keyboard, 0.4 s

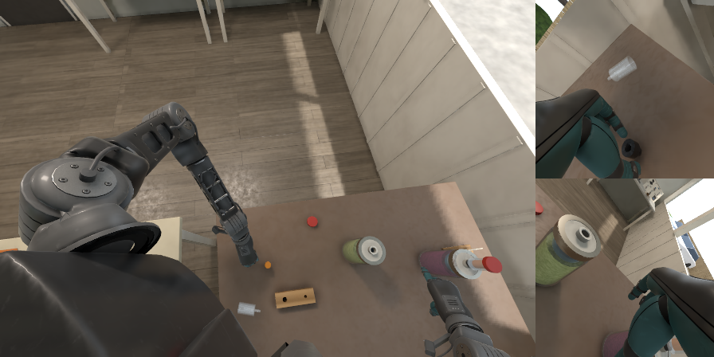R 489 703 -93, 34 94 1, 2 -1 100, 72, tips 15 -12 123, 15 106 123, 7 43 74, -10 41 66. L -72 890 13, 17 98 4, -23 0 97, 23, tips 15 -21 125, 15 -73 126, 6 -44 74, -10 -40 66. Base. Head 52 69. Camera 921, 0 93 36, 100 0 0

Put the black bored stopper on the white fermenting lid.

L> a1 f3 x2 thumb 0 -3 0 index 0 3 0
